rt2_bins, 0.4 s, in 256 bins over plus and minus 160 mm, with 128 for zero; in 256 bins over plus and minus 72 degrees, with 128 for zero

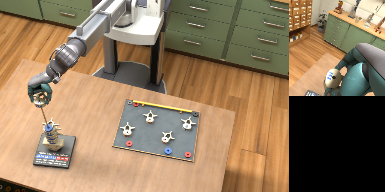R 850 -63 403, 36 3 -93, 17 -98 3, 21, tips 14 17 122, 15 73 123, 7 33 70, -8 29 64, -17 31 56. Base. Camera 1570 564 1615, -58 -15 -80, -29 96 3

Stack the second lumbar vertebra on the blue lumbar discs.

0 128 127 120 128 128 128 240 128 128 128 128 128 128 128 128 128 128 128 128 128 128 128 128 128 128
